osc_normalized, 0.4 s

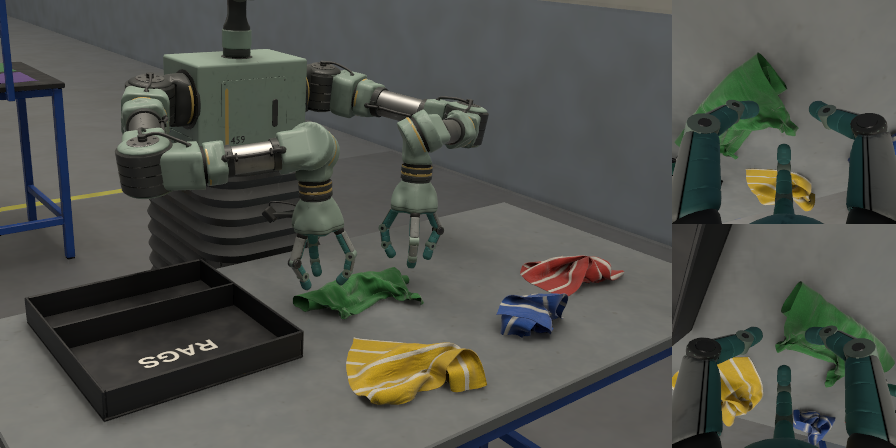R 517 -103 78, 7 7 -100, -15 99 5, 55, tips 0 -36 147, 30 18 147, -30 18 147. L 518 109 75, 7 -7 -100, 14 99 -6, 64, tips 0 40 147, 34 -20 147, -34 -20 147. Base. Camera 1580 -873 655, -75 56 -34, 59 81 4

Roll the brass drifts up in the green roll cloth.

[-0.078, -0.076, 0.019, -0.039, 0.038, -0.091, 0.09, 0.000, -0.026, 0.000, 0.020, 0.007, 0.000, -0.018, 0.012, 0.000, -0.102, 0.071, 0.019, 0.038, 0.043, 0.087, -0.09, 0.000, 0.031, 0.000, 0.023, -0.017, 0.000, -0.030, -0.017, 0.000, 0.000, 0.000, 0.000]
